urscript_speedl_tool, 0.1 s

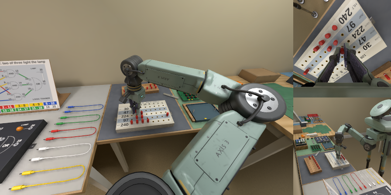R -54 392 361, 0 100 0, -79 0 61, 9. Base. Head -8 40. Camera 461, 0 64 77, 100 0 0

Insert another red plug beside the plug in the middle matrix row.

speedl(in_tool([-0.002, 0.000, 0.060, 0.00, 0.00, 0.00]), a=5)
rq_move(254)
set_base([0.000, 0.000, 0.00])
set_head([0.00, 0.00])
